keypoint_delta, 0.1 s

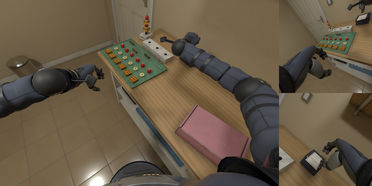R 286 424 653, 35 82 46, 49 -58 65, 28, tips 15 25 124, 24 69 126, 6 68 125, -10 40 66, -21 39 60. L -177 409 351, 19 96 19, -7 21 -98, 44, tips 15 -18 124, 24 -76 125, 6 -76 125, -10 -40 66, -21 -39 60. Base. Head -8 54. Camera 602, 0 81 59, 100 0 0

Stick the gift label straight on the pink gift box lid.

R505502508510494505508498496t500500500m500500500r500500500l500500500 L500500500500501495500499504t500500500i500500501m500500500r500501500l500500500 B500500500
